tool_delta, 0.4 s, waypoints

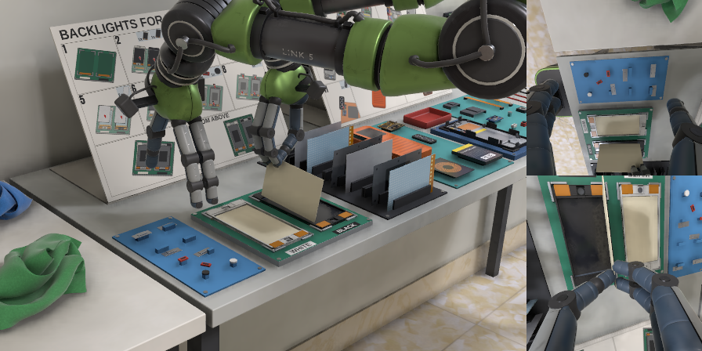R 32 478 1199, -12 95 -30, -72 -29 -64, 0, tips 0 -6 145, 12 7 146, -12 7 146. L -107 433 1005, 0 100 0, -56 1 83, 126, tips 0 75 145, 12 -74 147, -12 -74 147. Base. Camera 1366, 1 39 92, 100 -3 0

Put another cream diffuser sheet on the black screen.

R501500505499500500500t500509496i500493497m500492496 L500500500 B500500500
